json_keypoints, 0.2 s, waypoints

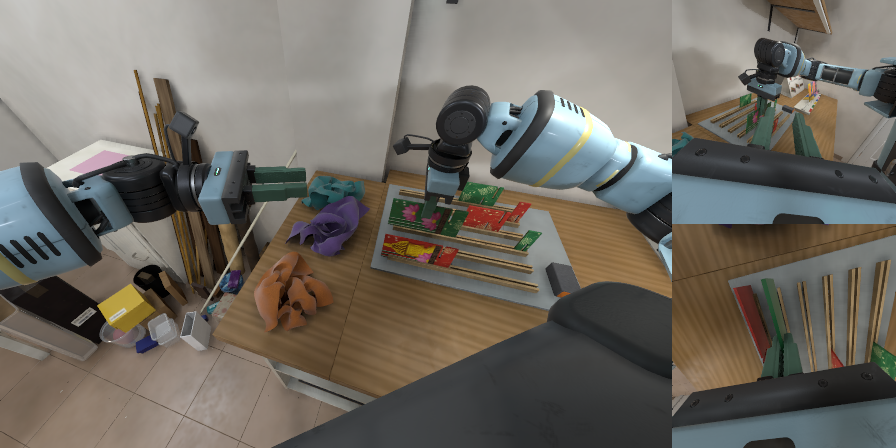R 488 -348 133, 1 0 -100, 81 -59 1, 3. L 486 -77 283, -22 -97 -4, -98 22 0, 26. Base. Camera 189 -28 511, 64 -23 -73, -34 -94 0
{"right": {"points": [486.7, -347.8, 252.8, 478.3, -341.5, 132.7, 496.9, -355.1, 132.9]}, "left": {"points": [511.8, 39.7, 288.3, 463.0, -72.2, 283.3, 508.1, -82.3, 283.3]}, "base": [0.0, 0.0, 0.000]}

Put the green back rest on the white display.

{"right": {"points": [484.9, -342.6, 297.7, 477.5, -335.5, 177.8, 493.9, -347.4, 177.7]}, "left": {"points": [511.8, 39.8, 287.8, 462.9, -72.1, 282.8, 508.1, -82.3, 282.8]}}
